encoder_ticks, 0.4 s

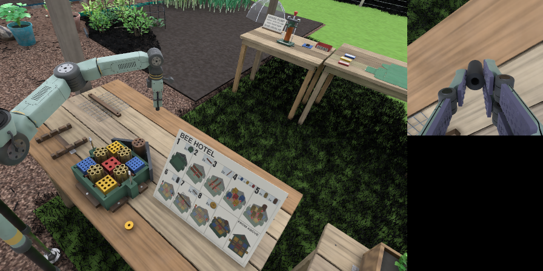R joints -30 100 87 62 82 98 -1, 869 -19 103, 0 0 -100, -54 -84 0, 20. Torso joints 609. Base. Camera 207 -785 821, 61 41 -68, 63 -77 10
1710,3191,3034,2752,2986,3160,2042,20,609,0,0,2048

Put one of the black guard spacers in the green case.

1583,3236,2927,3014,2916,3225,2067,16,608,0,0,2048
